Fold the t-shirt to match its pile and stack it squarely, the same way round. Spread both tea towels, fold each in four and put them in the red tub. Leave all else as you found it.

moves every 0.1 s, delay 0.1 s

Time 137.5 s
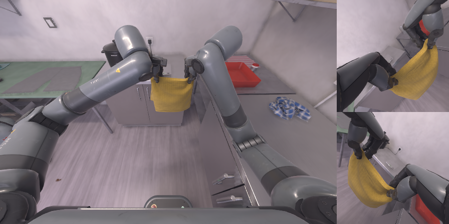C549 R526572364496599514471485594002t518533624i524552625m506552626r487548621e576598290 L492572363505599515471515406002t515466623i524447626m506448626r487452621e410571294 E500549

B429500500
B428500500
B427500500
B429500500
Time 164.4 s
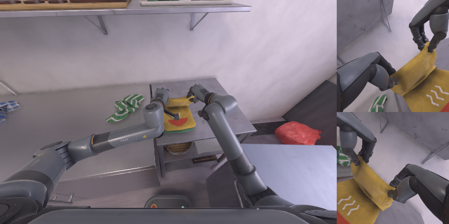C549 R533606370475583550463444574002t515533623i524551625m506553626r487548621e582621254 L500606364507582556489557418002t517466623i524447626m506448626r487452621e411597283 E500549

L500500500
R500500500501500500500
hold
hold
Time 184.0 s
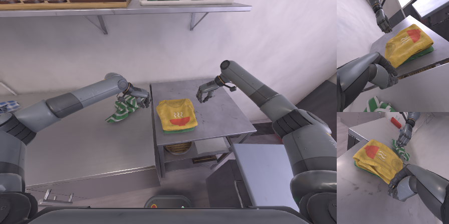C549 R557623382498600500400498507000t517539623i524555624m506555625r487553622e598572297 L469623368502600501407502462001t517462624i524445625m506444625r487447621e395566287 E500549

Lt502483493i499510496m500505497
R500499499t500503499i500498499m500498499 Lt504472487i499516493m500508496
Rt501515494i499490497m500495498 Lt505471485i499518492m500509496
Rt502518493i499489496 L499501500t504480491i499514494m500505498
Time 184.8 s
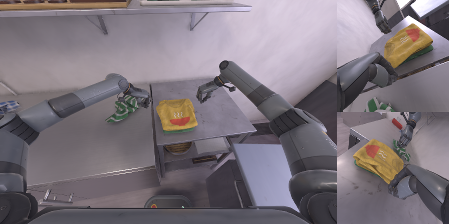C549 R556624382497600500400497506000t516543623i524552625m506550624r487552621e597573298 L469624369503600501407503464000t516456622i524448625m506448624r487449621e396568287 E500549

R491517502500496510500m500499500 L507520502503504490500t500500499m500499500
R492515502500495510500t500503499 L507518501503505490500t500499499
R492513501500495510500 L507515500503505490500
R493509501500496510500 L507511501503504490500
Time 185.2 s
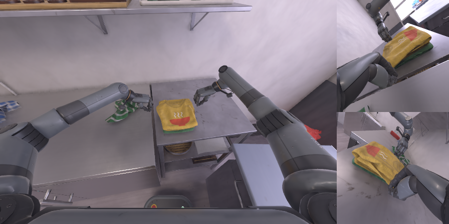C549 R551632383480598499402480498000t516541623i524552625m506550624r487552621e589576301 L473633370520598505406520472000t516459622i524448625m506447624r487449621e398576286 E500549

R493507500500496510500 L507508501503504491500m500501500
R493503500500497507500 L507504501502503494500
R494501499500498503500m500498500r500498500 L508501501501502497500t501498500i500501499
R495499499t502515494i499491496m500495498r500496500 L508500500
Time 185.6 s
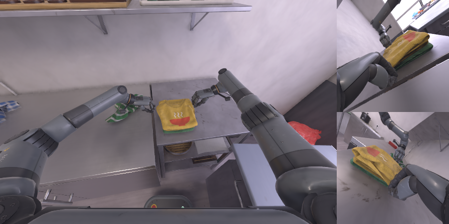C549 R548635383467594497406467493000t516541623i524552625m506550624r487552621e577574306 L476636370532595508408532478000t516459622i524448625m506447624r487449621e401583285 E500549

R496499498t504527488i499484493m500491496 L509499500
R497500498t505533483i498480490m500490494 L509498501
R496500499m500490495 L508498502t502492498i500505499m500502499r500504500
R495499500 L507499502t503480492i499512495m500506497e502497503
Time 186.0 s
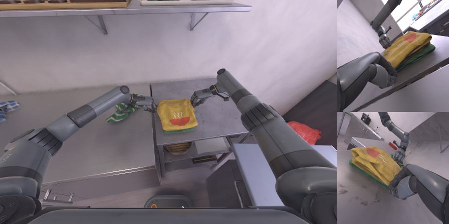C549 R546635383466594497406466492000t516544622i524551624m506549624r487548621e578575306 L480636371533594507408534479000t516459623i524447624m506448624r487449621e403583287 E500549

R495499499t506529484 L507499501t505469484i498519491m500509495e502497504
R496499499 L508497501t506470484i498519490
R496499499 L509497500
R495498499 L509496501
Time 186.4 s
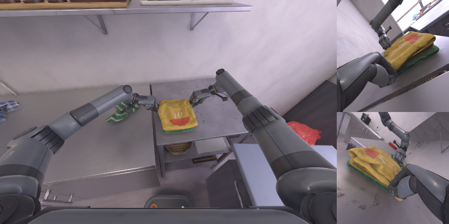C549 R544634382466594497406466492000t515545622i524551624m506550625r487548621e580577304 L484635371533594507408534479000t515454621i524449624m506448624r487453621e404582288 E500549

R494498499 L508496502
R494498499 L508496502m500509495
R494498499e503498499 L508496501
R494497499 L507496501
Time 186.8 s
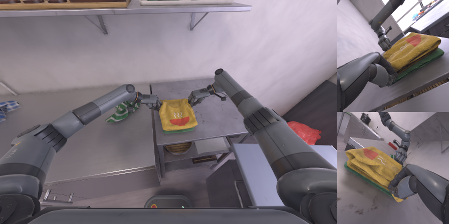C549 R541634382466594497406466492000t515545622i524551624m506550625r487548621e581578304 L488634372533594507408534479000t515454621i524449624m506448624r487453621e405582290 E500549

R495497499 L507497501
R495499499 L506498500
R495499499 L505498500
R496499499 L504498501
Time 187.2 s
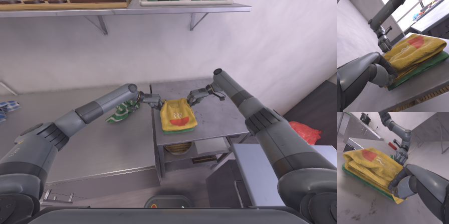C549 R539633382466594497406466492000t515545622i524551624m506550625r487548621e582578303 L490633372533594507408534479000t515454621i524449624m506448624r487453621e407582291 E500549

R497499499m500490494 L504498501
hold
R499500500
hold
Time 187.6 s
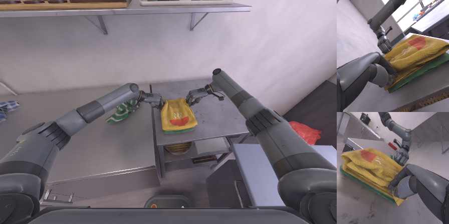C549 R538633381466594497406466492000t515545622i524551624m506550625r487548621e583578303 L492632373533594507408534479000t515454621i524449624m506448624r487453621e407582292 E500549

hold
hold
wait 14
R504500500 L496500499
R508499501 L492500498
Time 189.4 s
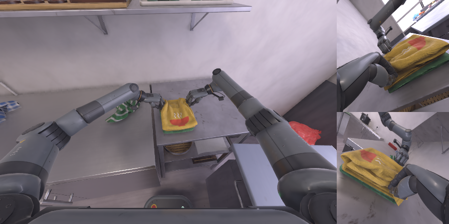C549 R538633381466594497406466492000t515545622i524551624m506550624r487548621e583578303 L492632373533594507408534479000t515454621i524449624m506448624r487453621e407582292 E500549

R511498502 L489499498
R513497502 L487498498
R515497502 L485497498
R515496502 L483496497
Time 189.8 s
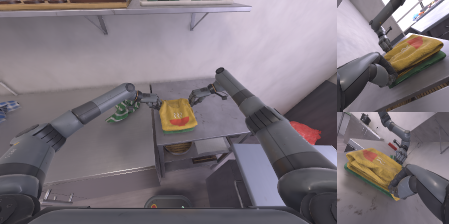C549 R543632382466594497406466492000t515545622i524551624m506550624r487548621e582577304 L487632372533594508408534479000t515454621i524449624m506448624r487453621e405582290 E500549

R515492501 L483493496
R515488501500500500500 L483488496
R515484501t505522489i499485493m500494496r500504500 L484484496e488490494
R513482500t503515493i499489496m500496498 L485483495e488489494
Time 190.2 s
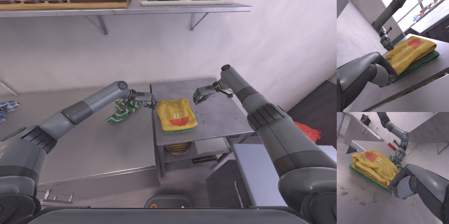C549 R550628383466594497406466492000t515545622i524551624m506550625r487548621e583574305 L479628370533594508408534479000t515453621i524449624m506448624r487453621e400580287 E500549

R511483500t502509495i499493497m500498498 L486483496r500496500e489490494
R509485499t501502499i500497499m500500499 L489485497500500499500t505480489i499514493m500507496e492493495
R505491499t500498500i500499500m500501501 L494491498t503487493i499509496m500504498
Rm500501501 Lt502495497i500505498m500502499
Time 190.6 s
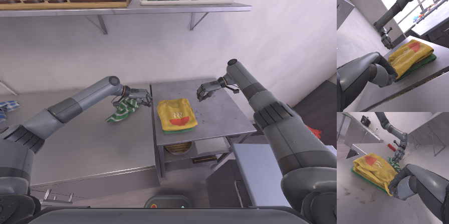C549 R554621383466594497406466492000t516543622i524552625m506551624r487552621e586571304 L474621369534594508409534479000t515453621i524448624m506447624r487449621e396576284 E500549

Ri500499499 Lt501503500i500501500m500499500
Ri500499499 Lt501503501i500500501m500499501
R499501499 L500502500t500502500
R497506494 L502512501501499497500t500501500
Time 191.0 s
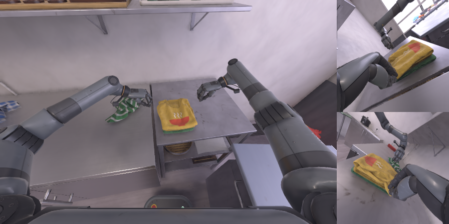C549 R554621383466594497406466492000t515541622i524552625m506552625r487552621e587571304 L474621369534594508409535479000t515457621i524447625m506447624r487449621e395575284 E500549

R495512488 L503524501502498494500
R494514485 L504528501502498493500t501494498i500504498m500502499
R494513485m500499499 L505526501502499493500t503482492i499511495m500506497
R494512487 L505521501502498493500t504478490i499512494m500507496
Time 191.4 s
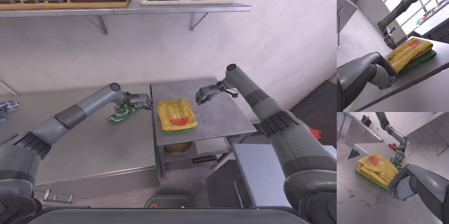C549 R552625379466594497406466492000t515541622i524552625m506552625r487552621e592576299 L475629369540591510412541478000t515458622i524448625m506446625r487449621e397582282 E500549

R493510489i500498500e510506491 L506516501502498494500t503487495i499507497m500504498
R493508490 L506510501502498495500t502497499i500502499m500502499
R494507492t501502500m500499500 L507504501501499496500t501504501i500498501m500500501
R494505494t501502499 L508500501m500500501
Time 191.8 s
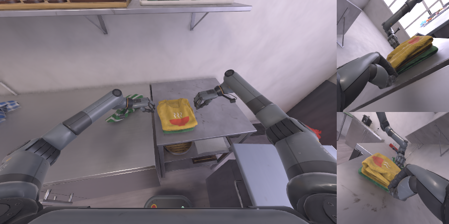C549 R549630373466594497406466492000t515541622i524552625m506551625r487552621e597580294 L478636370549586514417551477000t515455621i524448625m506447625r487449621e401589281 E500549

R493503496 L510499501500500499500m500500499
R492502497 L510498502m500501499
R492502497 L510498502t501495498i500504498m500502498e503497505
R492501497m500499499 L510497502t503482492i499511494m500506497r500504500e502496505
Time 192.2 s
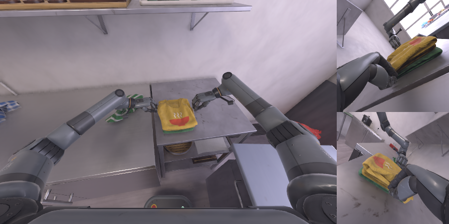C549 R546631372466594497406466492000t516541622i524552625m506551625r487552621e598581293 L482635371550585514418552477000t515458621i524447625m506447625r487449621e402590282 E500549

R493501497 L510497501t505472486i499518491m500509495
R494501498t501508498i500495498m500496499r500496500 L510497501t505472486m500509495
R495500499t503520492i499488494m500492497 L509496501i499517492
R497500499t505531485i499481491m500489495 L509495501
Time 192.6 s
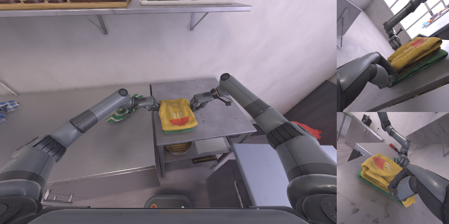C549 R543632371466594497406466492000t516542622i524551625m506550625r487550622e598582292 L487634372550585514418552477000t514452620i524449624m506447624r487452621e404589284 E500549

R498500499t506531484i499481490m500489494 L509495502t506476487i499518491m500510495
L509495502
L508496501t507476488m500511495
L508497501t507476487
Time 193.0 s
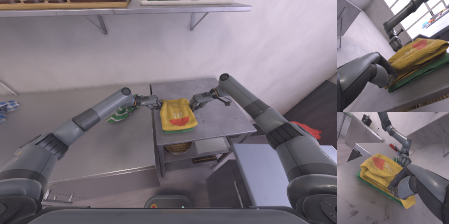C549 R542632370466594497406466492000t515546621i524550624m506550625r487548621e598583292 L490632372550585514418552477000t514452620i524449624m506446625r487453621e405589285 E500549

R499500500 L509497501
L509497501t507476487m500511494
L509498501
L508499502
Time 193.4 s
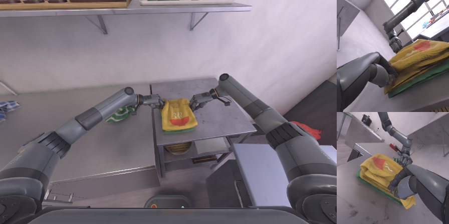C549 R542632370466594497406466492000t515546621i524550624m506550625r487548621e598583292 L494631373550585514418552477000t514451620i524449624m506446625r487453621e406588287 E500549

L508499502
L508499501
L507499501
R501500500 L502499500
